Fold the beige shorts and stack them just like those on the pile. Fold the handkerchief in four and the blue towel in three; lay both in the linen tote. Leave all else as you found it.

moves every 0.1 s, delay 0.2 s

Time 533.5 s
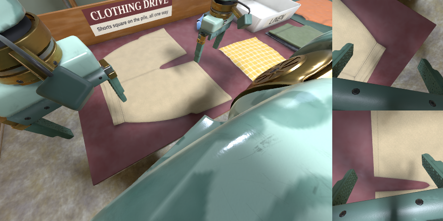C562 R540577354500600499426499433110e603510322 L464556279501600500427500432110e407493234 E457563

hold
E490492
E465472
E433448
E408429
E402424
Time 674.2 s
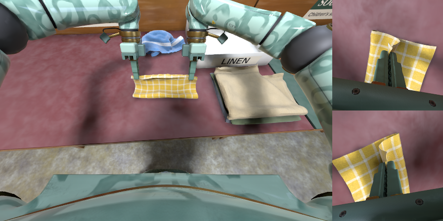C561 R525593338499589455497455411002e575542309 L470593341499589454502546589002e424530310 E500562

R500512511496500500500 L500513511496500500500e520527504
R500511509497500500500 L500511510497500500500e521523502
R500511509497500500500 L500511509497500501500e525519501
R500511509497500500500 L501511509498500501500e528516500
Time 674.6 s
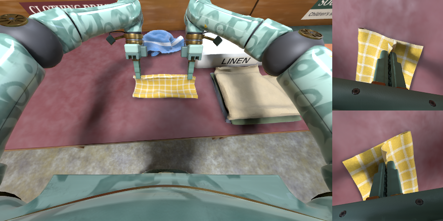C561 R525598343499586450498450414002e567544310 L470598346499586449502551586002e433540311 E500562

R500510507 L501510508498500500500e527513499
R500505503
R500501500500500499500 L500501500
hold
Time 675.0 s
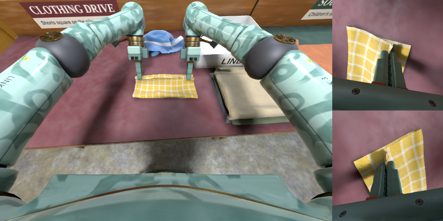C561 R525602345499585447498447415002e559547310 L470601348499585447502553585002e443545311 E500562

hold
R500500502506499501500 L499500501506500501500
R500500505513499501518 L499501502513500501518
R500500506517500501500 L499500504518500500500
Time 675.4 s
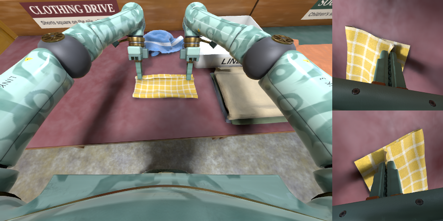C562 R525602346499588452498452412002e560547310 L470602349498588452502548588002e439545311 E500562

R500500507519500500515 L500500507519500499512
R500501509519500500500 L500501509519500499500
R500501511519500500500 L500501511519500499500
R500501513517500500500 L500501513517500499500
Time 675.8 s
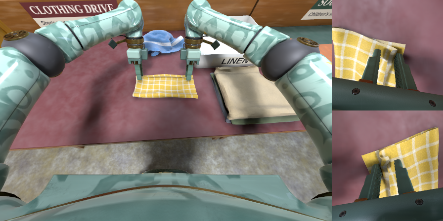C561 R525602349500597475498475403024e573548309 L470602352499597474502526597024e424544310 E500562

R500501515515500500500 L501501515515500499500
R500502517512500500500 L501501517512500500500
R500501518510500500500 L500501518510500500500
R501500518509500500500 L500500518509500500500
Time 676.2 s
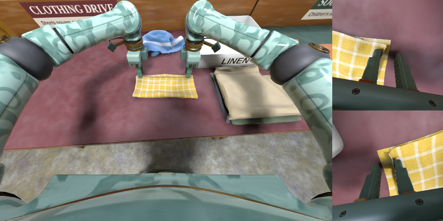C561 R525603356500600497498497400024e578550307 L470603358500600496502504600024e419546309 E500562

R501499518508500500500 L500499518508500500500
R500498517506500500500 L501498517506501500500
R500495515505500500506 L501495515505500500506
R500484510 L500484510
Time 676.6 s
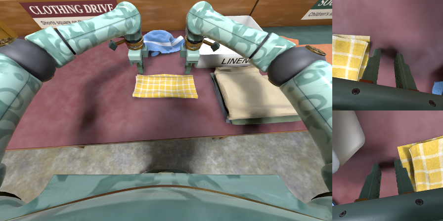C561 R525603363500600508498508400024e576551308 L470603366500600507503493600024e420547309 E500562

R500472502501500500510 L500472503501500500512
R500463492498500500500 L500463493498500500500
R500460483495500500500 L500460483495500500500
R500463476493500500500 L500463476493500500500
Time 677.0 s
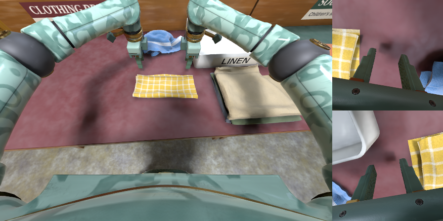C561 R525591364500600508498508400040e576545309 L470591367500600508502492600040e421541310 E500562

R500469473493500500500 L499469473493500500500
R500482482495500500500 L499483482495500500500
L499494492
R500500498
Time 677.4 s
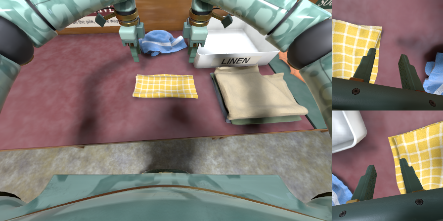C561 R525580356499600501498501400040e579537308 L470580359500600501502499600040e417533309 E500562

hold
hold
hold
R500500500
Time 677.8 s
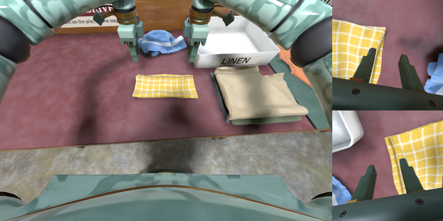C561 R525580356500600500498500400040e579536308 L470580358500600500502500600040e417533309 E500562

hold
B503499501
B506498502
B509497504
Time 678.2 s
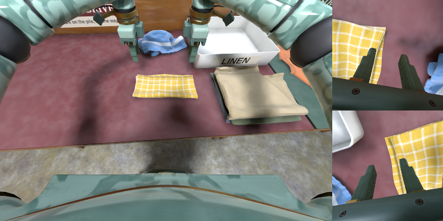C561 R525580356500600500498500400040e579537309 L470580358500600500502500600040e418533309 E500562

B512496504
B515495505
B516495506
B516494506
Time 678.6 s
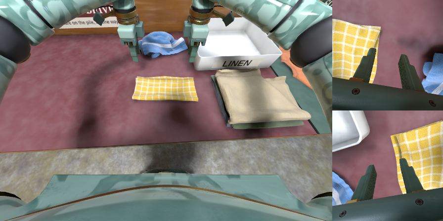C561 R525581356500600500498500400040e579536307 L470580358500600500502500600040e417533308 E500562

B517494506
B517494506
B516495506
B514496505
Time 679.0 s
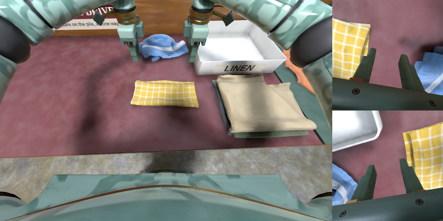C561 R525581356500600500498500400040e579536308 L470580358500600500502500600040e417533309 E500562

B512496504
B509497503
B506498503
hold
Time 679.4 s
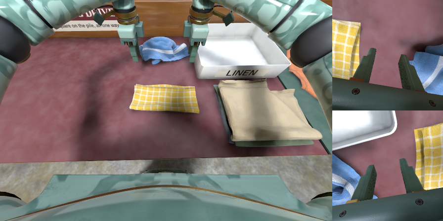C562 R525581356499600500498500400040e579536308 L470580358500600500502500600040e417533308 E500562

hold
hold
hold
hold
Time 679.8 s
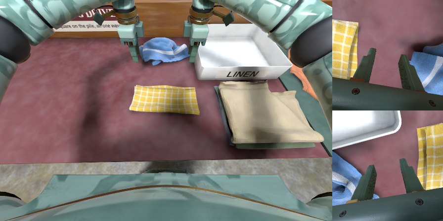C561 R525581356500600500498500400040e579536308 L470580358500600500502500600040e417533309 E500562

R500498494501507501500 L505498497499507499503
R500497487502514502500 L511497494498514499500
R501497482502516502500 L515497492498516499500
R501499480501516502500 L517499491498516498500
R501500478501517502500 L519500490498517498500
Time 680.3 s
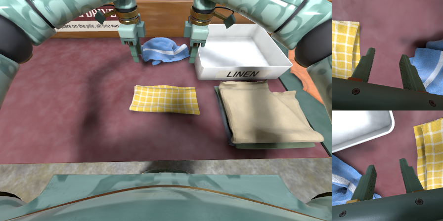C561 R525580353498600502485502401040e583535307 L473580357501600498515502599043e420534309 E500562

R501501475502517502500 L520500489498517498500
R501502473502516502500 L522500488498516498500
R501503471501516502500 L523501487498516498500
R501503470501516502500 L525502487498516499500
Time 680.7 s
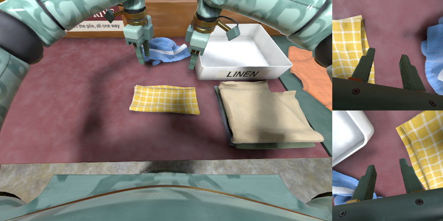C561 R526581343496600506462504408040e591533304 L481580353503600494539504592043e424535310 E500562

R502504470501516502500 L525502487498516499500
R502504470502517502500 L527502487498516498500
R501505469501517502500 L528502486498517498500
R501505470501516503500 L527503486498517498500
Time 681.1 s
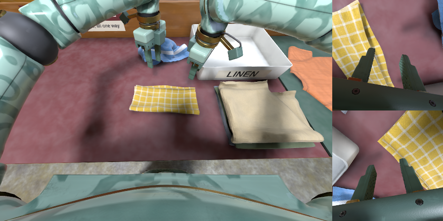C561 R526583329495599510438505422040e597531301 L493581347503599490562506578043e432537311 E500562

R502506472501516503500 L527503486498516498500
R502506474502516502500 L527503486498516498500
R501507475502517502500 L527504486498516498500
R501508477501517502500e503499498 L526504486498516498500
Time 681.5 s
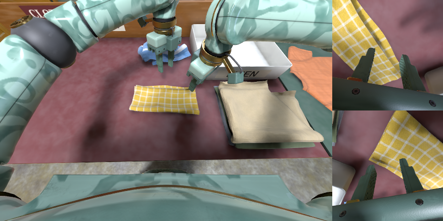C561 R527585317495599513421504439040e601529298 L505583341503599486579506561043e441539312 E500562

R501509481501516502500e500503500 L526504487499516498500
R501510486501516502500e498503501 L524505488499516499500
R500510490502517502500 L523506488498517499500
R500505495502517502500 L521505489498516498500
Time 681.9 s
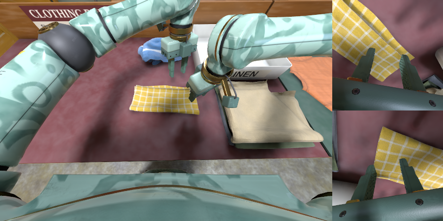C561 R527588309495599516410503457040e602529298 L514584336502599484590505543043e451542311 E500562

R500502498502516502500 L520505489498516498500
R500499500501516502500 L517506490498516498500
R501499500501516502500 L515507492498517498500
R500499500502516502500 L512508494498516498500
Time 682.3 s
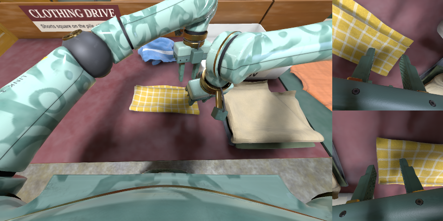C561 R527591308498598520401501484040e600527298 L524587331499598480599504516043e461544308 E500562

R500500500502515502500 L509508495498515498500
R500499500501510502500 L504506497499509499500
hold
hold
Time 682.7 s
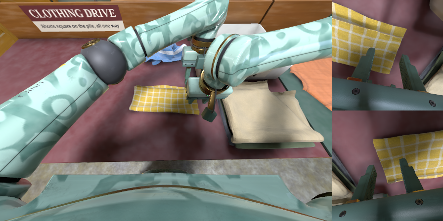C561 R528591308500597522400499503040e599525299 L528590329497597477600502496043e466547306 E500562

L500499500501500500500
hold
L500499499500500500500
hold
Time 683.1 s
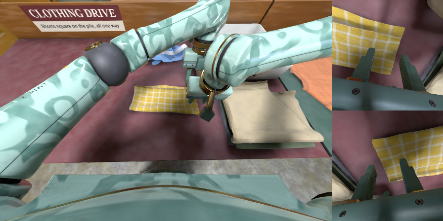C561 R528590308499597522400498505040e599525299 L528591329497597478600502495043e466547306 E500562

hold
R500506498 L500506499
R501513498500499500500 L501512498500499500500
R502519497 L502518498
R502520497501498500500 L503519498500499500500
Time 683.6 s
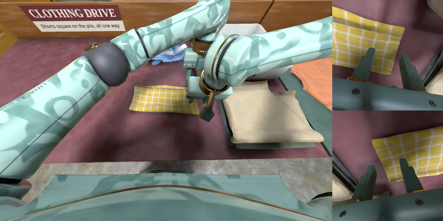C561 R528592308499597522400498505040e599527299 L528592329497597478600502496043e466549306 E500562

R501519498 L503519497500498500500
R501516498 L502515497
R501509498 L501509498
hold
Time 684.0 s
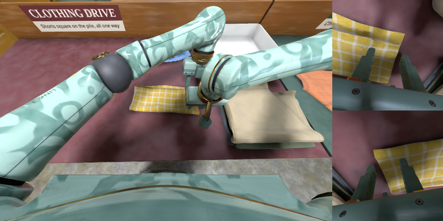C561 R528601307499597523400498502040e600533299 L529600328498597477600502498043e467553304 E500562

hold
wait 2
R500500500 L500500499
R500501500 L500501499
R500502500 L500502499
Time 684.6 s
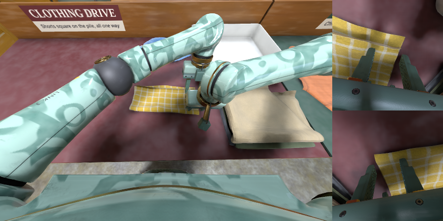C561 R529602307499597523400498502040e600534299 L529602327498597477600502498043e467554304 E500562

L500502499
R499501500 L500501499
R499501500 L500501499
R500502500 L499502499
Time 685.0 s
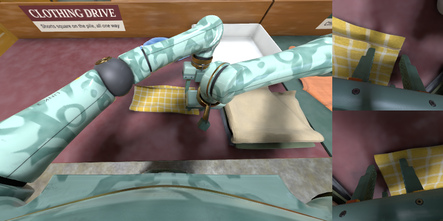C561 R528603307499597523400498502040e600534299 L529603327498597477600502498043e467555304 E500562

L499502499
R500501500 L500502499
R499501500500500500493 L500502499500500500493
R498501500 L498502499
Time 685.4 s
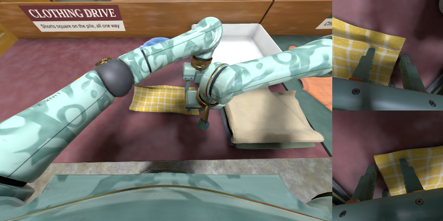C561 R528604307499597523400498502040e600535299 L529604327498597478600502498043e467555304 E500562

R497500500500499500492 L497501499500500500493
R496500500 L496501500
R496501500500500501494 L495502500500500500493
R496501500 L494502500
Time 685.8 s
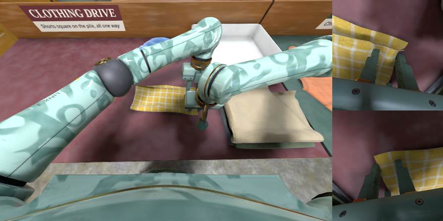C561 R527604307498597523400498502026e599535300 L528604327497597478600502498028e466555304 E500562

R496502500500500500493 L495501500500500501493
R496502500500500500500 L495502500
R496501500500500501494 L496502499500500500495
R495501500 L495501500
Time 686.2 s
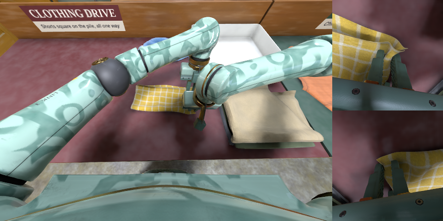C561 R526604307498597523400498502014e597535301 L526604327497597478600503498014e464556305 E500562

R496501500500500500495 L494501500500500501495
R497502500 L495502500500500501495
R498502499 L497502500500500501495
L498501500500500500495
